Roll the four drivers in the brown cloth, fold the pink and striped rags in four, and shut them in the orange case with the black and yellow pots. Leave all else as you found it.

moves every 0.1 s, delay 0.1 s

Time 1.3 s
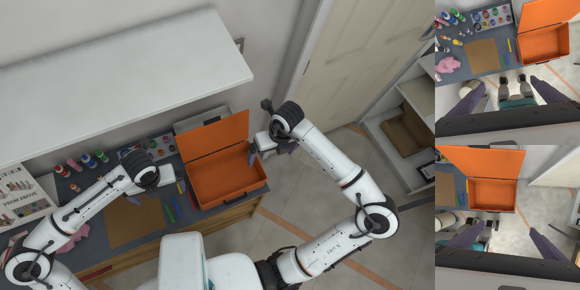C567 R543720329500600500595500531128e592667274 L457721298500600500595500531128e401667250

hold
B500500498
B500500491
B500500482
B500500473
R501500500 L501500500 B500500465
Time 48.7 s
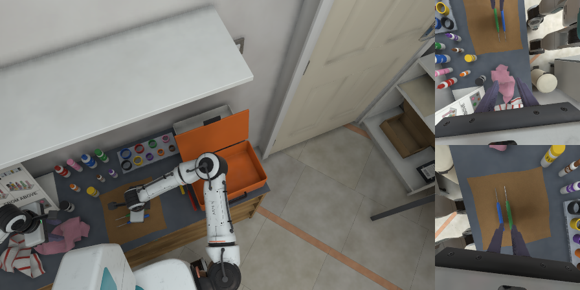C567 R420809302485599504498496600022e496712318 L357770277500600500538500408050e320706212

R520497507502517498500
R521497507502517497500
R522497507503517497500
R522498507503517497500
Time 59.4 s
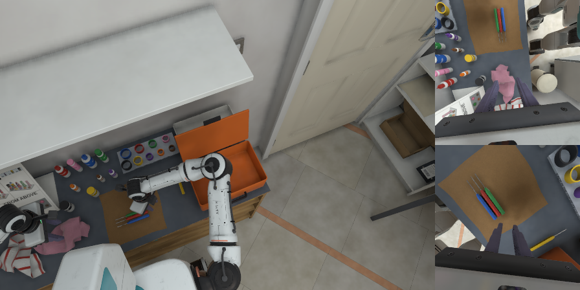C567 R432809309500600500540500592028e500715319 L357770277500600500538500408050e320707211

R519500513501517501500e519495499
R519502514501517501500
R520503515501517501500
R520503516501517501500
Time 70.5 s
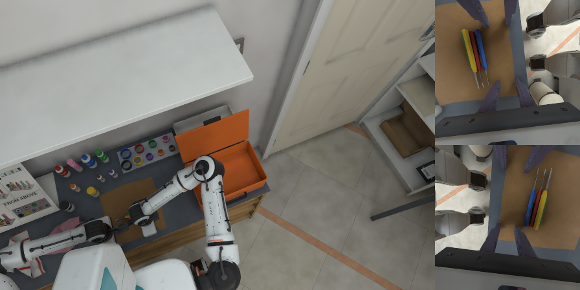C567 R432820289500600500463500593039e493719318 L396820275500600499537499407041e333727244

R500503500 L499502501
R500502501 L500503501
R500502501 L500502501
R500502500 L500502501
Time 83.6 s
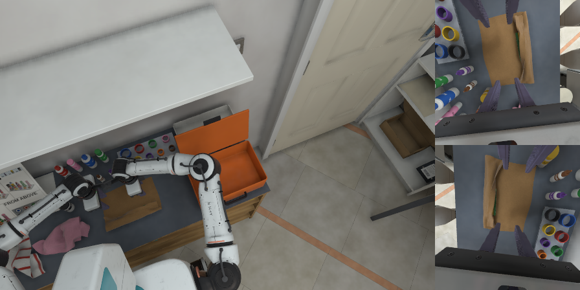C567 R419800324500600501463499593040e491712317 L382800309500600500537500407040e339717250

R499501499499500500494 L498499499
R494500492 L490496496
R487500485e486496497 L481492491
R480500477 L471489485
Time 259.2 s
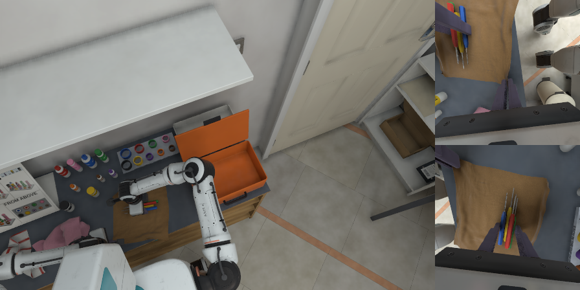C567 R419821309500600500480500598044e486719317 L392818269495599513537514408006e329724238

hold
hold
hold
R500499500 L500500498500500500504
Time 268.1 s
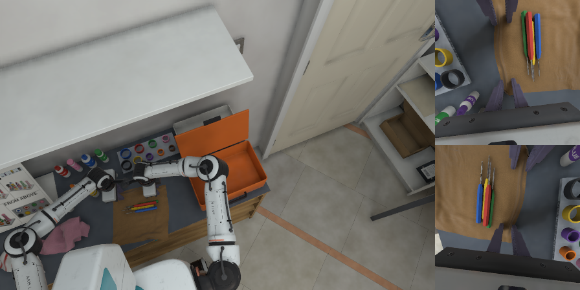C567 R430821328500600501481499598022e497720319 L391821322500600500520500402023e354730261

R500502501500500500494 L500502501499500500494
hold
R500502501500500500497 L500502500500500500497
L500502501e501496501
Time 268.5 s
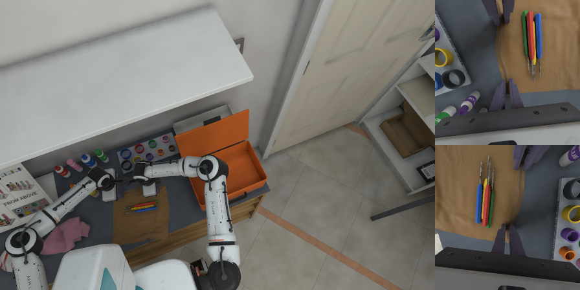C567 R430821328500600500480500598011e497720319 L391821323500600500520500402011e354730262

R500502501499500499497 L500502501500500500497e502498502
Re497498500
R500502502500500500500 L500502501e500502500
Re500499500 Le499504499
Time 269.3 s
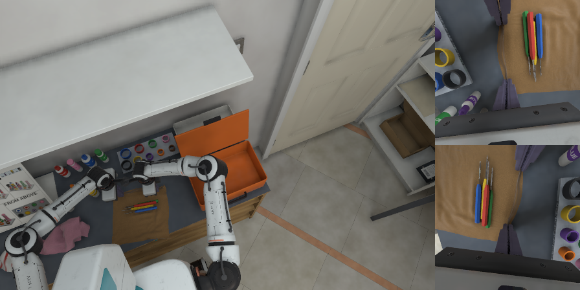C567 R430821329500600500481500598002e496720319 L391821323501600500520500402002e354730262

hold
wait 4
R500500502 L499500502
R500498504 L499498502
R499497505 L499498503
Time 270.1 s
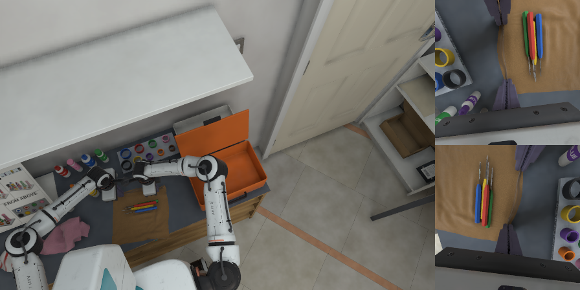C567 R430821329500600500481500598002e496720319 L391821323501600500520500402002e354730262

R499497506 L499498504
R499498506 L499498505
R498500507 L499499506
R498500509 L499499507
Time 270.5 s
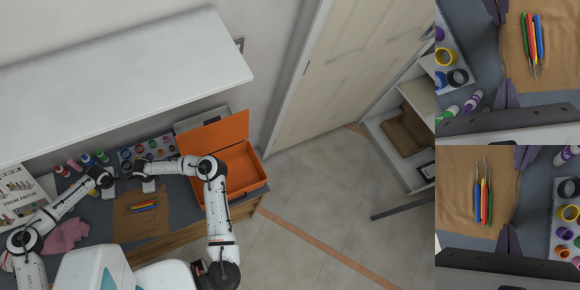C567 R429820331500600500481500598002e496720319 L390821325501600500520500402002e355730262

R498500509 L499500507
R498500508 L498500507
R499500505 L499500505
R499500503
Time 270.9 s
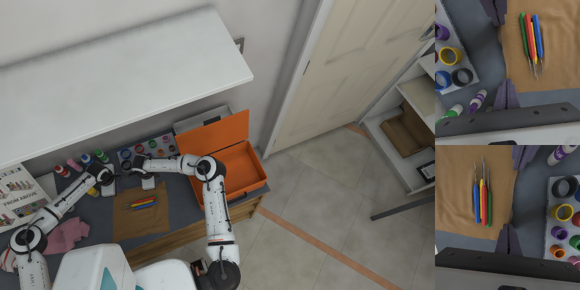C567 R428820335500600500481500598002e495721318 L390820328501600500520500402002e357731264

L500501501
hold
hold
R501497499501499500500 L500496498501500501500
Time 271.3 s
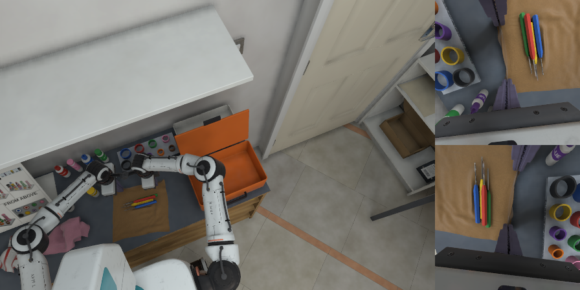C567 R428820336500600500481500598002e494721318 L389820329501600500520500402002e358731264

R501493498503499500500 L501491496503499501500
R501490496505499501500 L501487494505499501500
R502489494506499501500 L502485492505499501500e484483491
R502489493506499501500 L503486490505499501500
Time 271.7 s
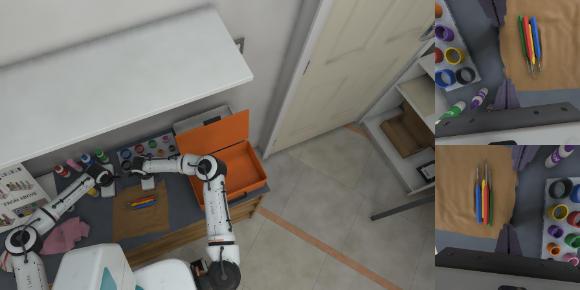C567 R428818335499600504479496598002e496718319 L390817327499600505521505402002e354728262

R502491493506498501500 L503487490506498501500
R502493492506498501500 L502490489507498501500
R502493491507499501500e503485498 L503492488507499502500
R502493490508499502500 L504493486508499502500
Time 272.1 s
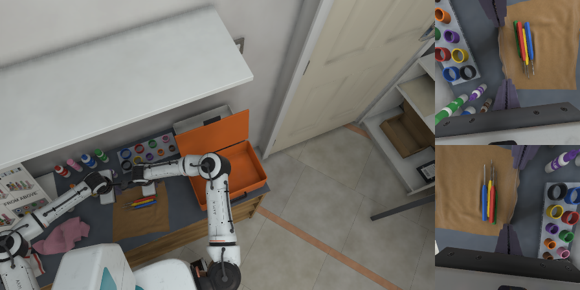C567 R429814332497599514477486596002e499713318 L391812323497599514523514404002e348721258

R503494489509499502500 L504494485508499502500
R503495488509499502500 L503495485508499502500
R503496488508499502500 L504497485508500502500e491493492
R503498489508500501500 L504498485508500502500e494493494
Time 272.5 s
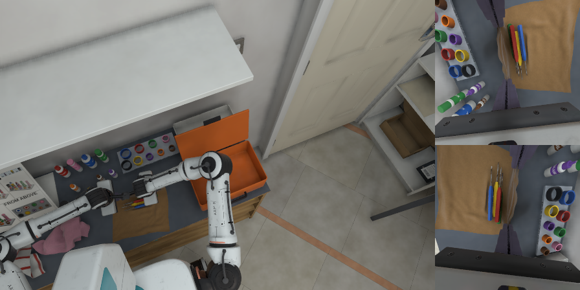C567 R431811327493596526477473593002e499708317 L393809317493596526524527407002e343718254

R503500490508500501500 L504500485508500502500
R503502490508500501500 L504504486508500502500
R502503490508500502500 L503506487507500501500
R503506490507500502500e490503500 L503509487507500501500
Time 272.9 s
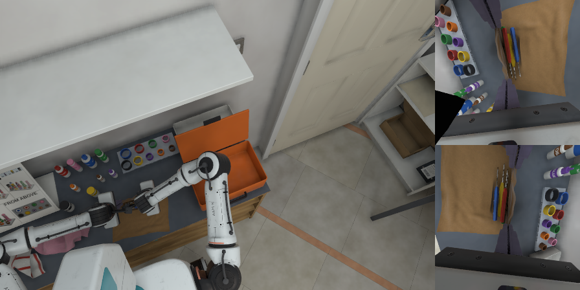C567 R432811322491592538477461589002e497707317 L395809310491592538522539411002e340717251

R503507490507500502500 L503511488507500502500
R502506492506500501500 L503510490505500502500
R501505495504500501500 L503508494504500501500
L501504497
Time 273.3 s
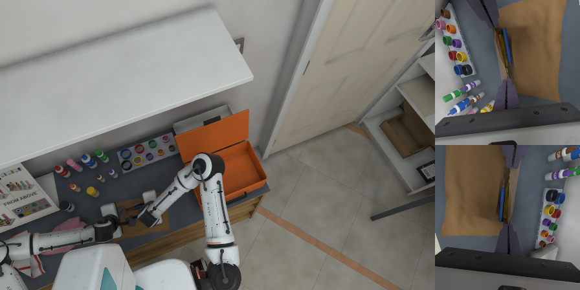C567 R433813318488587547479451585002e493709317 L396813305489588547521548415002e340721251

R501501499
hold
R500500500
hold
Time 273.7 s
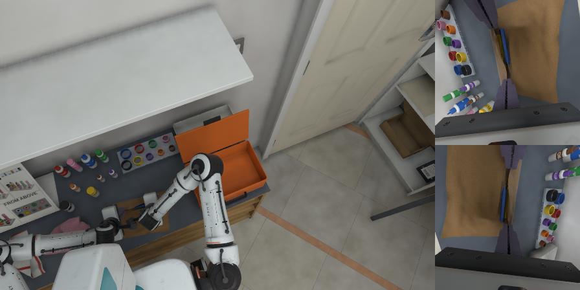C567 R433814317488587548479450584002e492710317 L396814304488587549521550416002e340723251

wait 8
R500500500500500500510 L500500500500500500510
R500500500500500500506 L500500500500500500506
hold
hold
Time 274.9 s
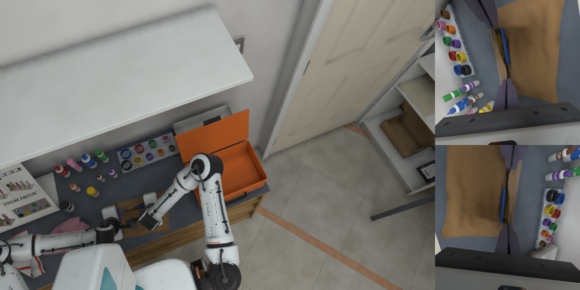C567 R433814317488587548479450584004e492710317 L396814304488587548521550416002e340722251

hold
hold
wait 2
R500500498 L501501498
R501501497 L501502496
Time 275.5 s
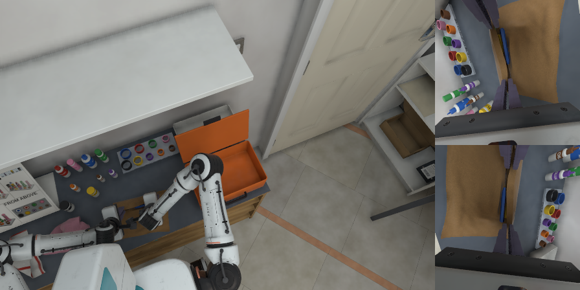C567 R433814317488587548479450584006e492710317 L396814304488587548521550416006e340722251

R501502495 L501503495
R502502494 L501503494
R502502493 L502503493
R502503493 L502503493
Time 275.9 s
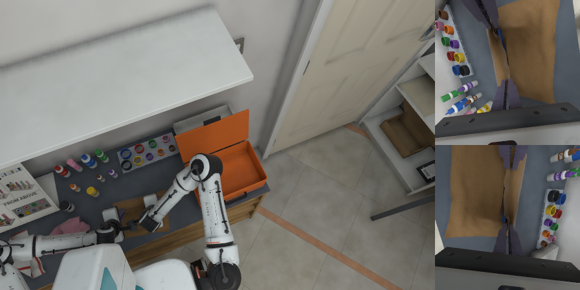C567 R434814315488587548479450584006e492710317 L397815302488587548521550416006e340724251

R502503493 L502503493
R501503493 L501502494
R501502492 L501502494
R501502493 L501502493
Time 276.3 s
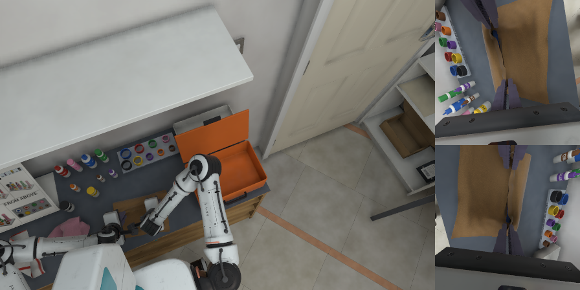C567 R435816312488587548479450584006e490712317 L398816299488587549521550416006e340725251

R502502493 L501502493
R502502493 L501501494
R501502494 L501501495
R501501496 L501501496
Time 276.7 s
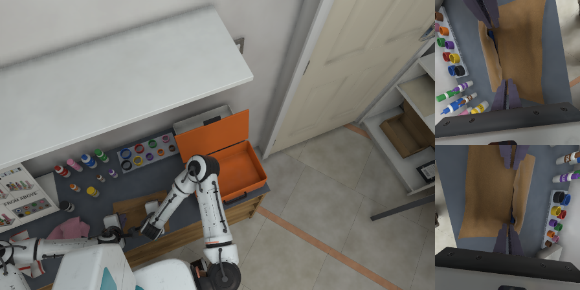C567 R435816309488587548479450584006e489713317 L398817297488587548521550416006e340726251

hold
hold
hold
R500498497497500499503 L499497498497500499503
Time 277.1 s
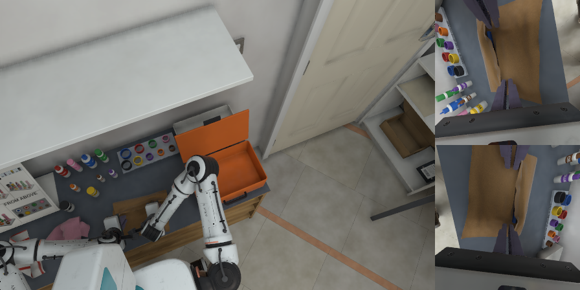C567 R436817308488587548479450584006e489714317 L399817296488587548521550416006e340726251

R501495494494501498510 L499495495493500498510
R501494490490501498500e509488500 L499493492490501498500e496483496
R501495486488501498516 L498494490488502498517
R501496484487502497500 L498496488487502497500
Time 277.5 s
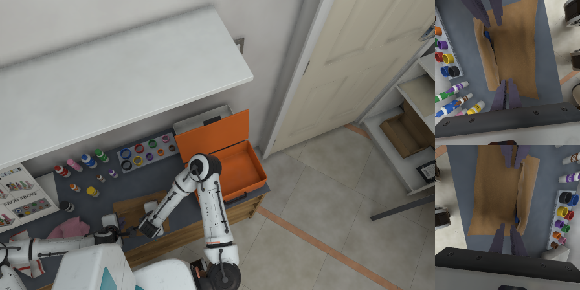C567 R436815305490592538478460589024e491711317 L398815293491592539522540411019e338722250

R502497483486502497504 L498498487486501497503
R502499481486501497500 L498500486486501497500
R503503480486501497500 L499502485486501497500
R502507478486501497500 L498506483486501497500
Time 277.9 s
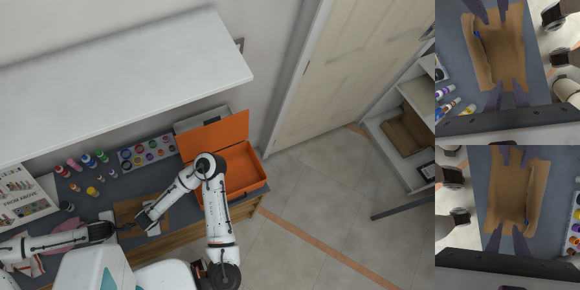C567 R437814297496598519479480596027e495709317 L397814287496598519521519404027e337718248

R502509477487501498500 L498508483487501497500
R502508481490501498500 L499509485490501498500
R502508487493501499500 L499508489493501499500
R501510493e497506500 L499509494496501500500
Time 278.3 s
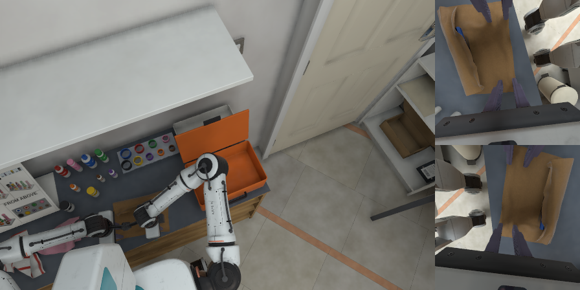C567 R438817288500600502480498598027e496713318 L397817280500600502520502402027e336719247

R501511498498500500500 L499511498
R500509500 L500510500e504502504
R500506500500500500500 L500506501
R500503500 L500502501
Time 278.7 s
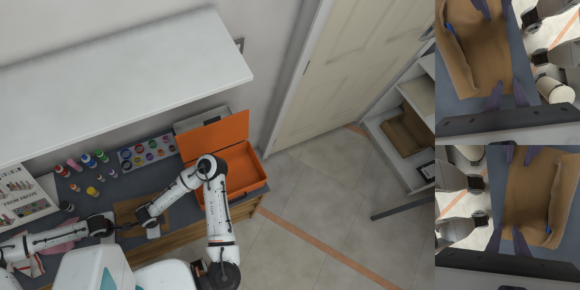C567 R438821287500600499480501598027e496716318 L397821279500600500519500402027e337721248

hold
hold
hold
R500502500500500500494 L500502501500500500494
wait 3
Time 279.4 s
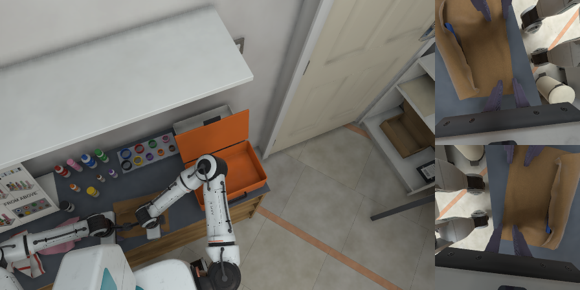C567 R438821287500600500480500598027e496716318 L397821279500600499519499402026e337721248

R500502501500500500497 L500502500500499499497
hold
R500502501501500500494 L500502501501500500495
R500502502 L500502502
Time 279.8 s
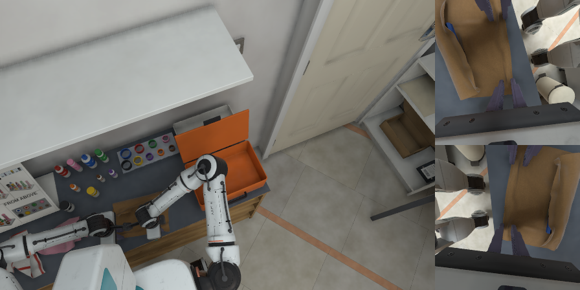C567 R438821287500600499480501598020e496716318 L397821279501600499520499402019e337721248

R500502504500500500495 L499502504500500500495
R499502505 L499502505
R499502506500501500497 L498502505501500500497
R499502506 L498502506501500500500
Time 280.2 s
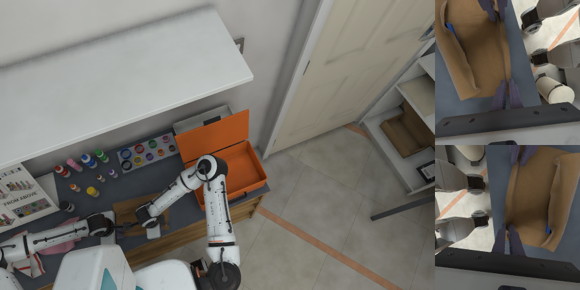C567 R438821287500600499480501598010e496716318 L397821280500600499520499402009e337721248

R499502506501500500497 L498502506501500500497
R499502506 L499502506
R500502506 L499502506
R500502505
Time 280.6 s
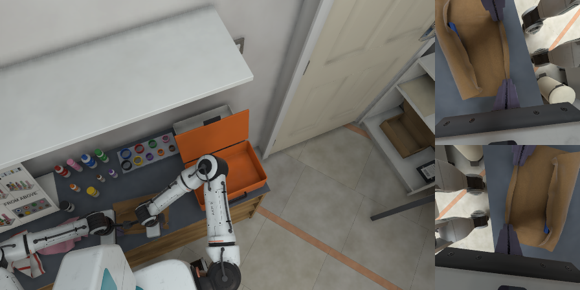C567 R438821289500600499480501598002e496716318 L396821281500600499520499402002e337721249

hold
R500502504501500500504 L499502503501500500504
hold
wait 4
R500495504 L499496503
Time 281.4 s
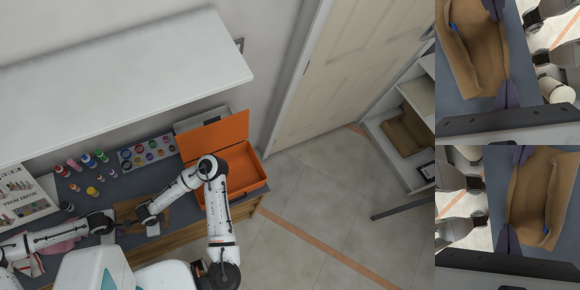C567 R438821289500600499480501598002e496716318 L396821282500600499520499402002e337721249

R499487505 L499490505
R499480505 L499483505
R499476507 L499479505
R498475509499500499500 L498478508499500500500
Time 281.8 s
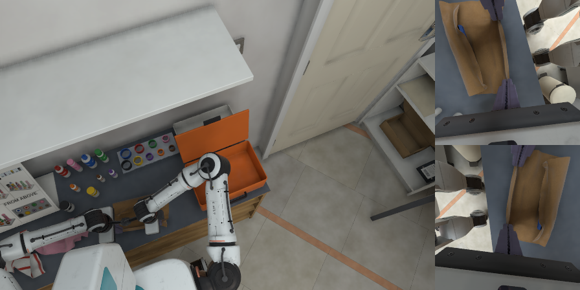C567 R437815292499600500480500598002e498713318 L396816283500600500520500402002e337719248

R497476512498500499500e507485498 L498479510498500500500
R497477515498500499500 L498480512497500500500
R497478518497500499500 L497481515497500499500
R496482520497500500500 L497485517497500499500
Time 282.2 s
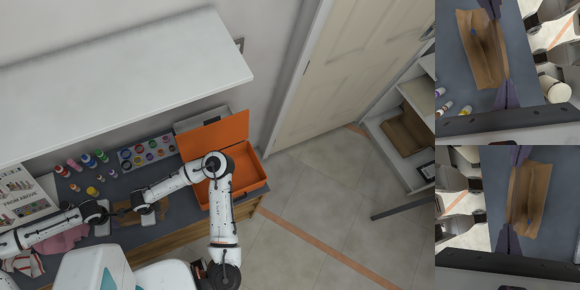C567 R436805297501600497480503598002e501707318 L395807288501600497520497402002e337715248

R496487521497500500500 L496488518497500500500
R496490523496500499500 L496491520496499500500e510495509
R495492525496499499500 L496493521496499499500
R495494526496499499500 L496495522497499499500
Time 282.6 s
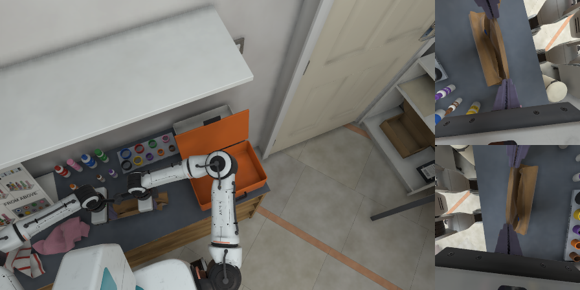C567 R434799307502600491480509598002e504707318 L393802296502600492521491403002e340713251

R496497526497499499500 L496498522497499500500
R496503525497499499500 L496503523497499500500
R496508525497499500500e490507501 L496508523497499500500
R496513524498499500500e489509501 L496512522497499499500
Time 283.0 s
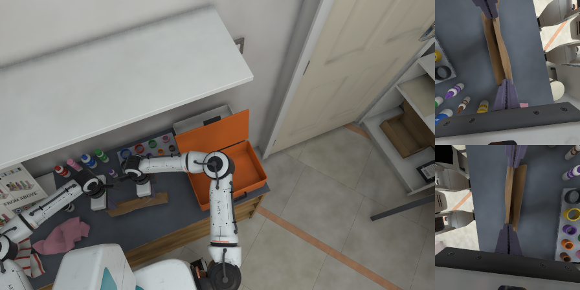C567 R432798318503599486479514597002e502710318 L391802306504599486522486403002e345715256

R496517522498499499500 L496515521498499500500
R496520519498499499500 L496517520498499500500
R497520517498500500500 L496518518498500500500
R498522515499500500500 L497519515499500500500
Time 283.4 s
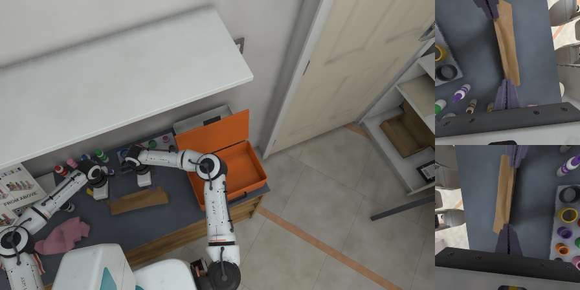C567 R430806327504598482477519596002e496716318 L390808315505598482523481404002e353722262

R498523512499500500500 L498519513499500500500
R498520508 L498516510499500500500
R499514506499500500500 L499512506
R500507503 L499506503
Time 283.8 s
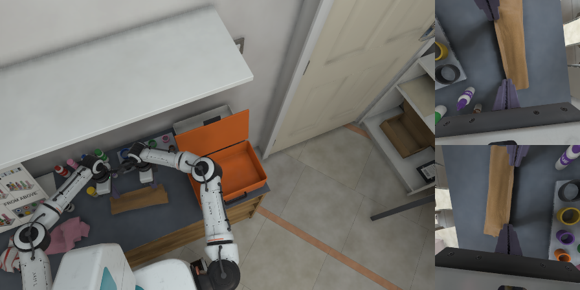C567 R429815332504598480477520595002e492724318 L389816320505598480523479405002e360728265

L499502501500500500500
R500500500
hold
R500500500500500500510 L500500500500500500510
R500500500500500500506 L500500500500500500506
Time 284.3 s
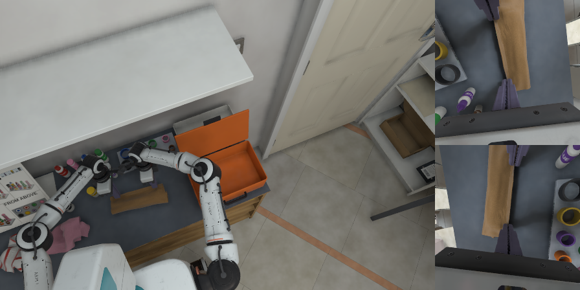C567 R429816332504598480477521595002e491725318 L388817320505598480523479405002e362730266

hold
hold
hold
hold
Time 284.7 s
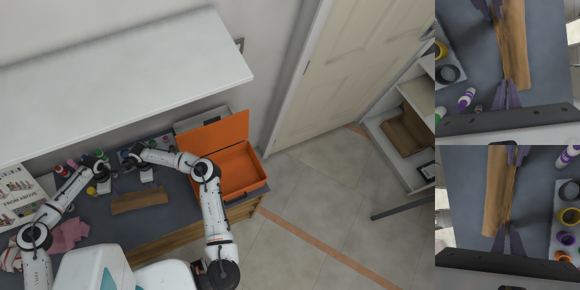C567 R429816332504598480477521595008e491725318 L388817320505598480523479405006e362730266

hold
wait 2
R500500502 L500500502
R499501504 L499501504
R498502506 L499501506
